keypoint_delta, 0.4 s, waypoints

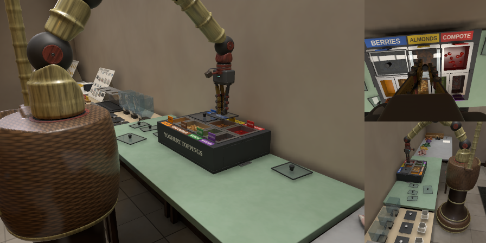R 173 318 1205, -1 100 0, 53 0 -85, 15. Base. Camera 491, -1 29 96, 100 3 0

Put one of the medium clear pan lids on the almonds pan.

R501525499508500487492500513 B500500500
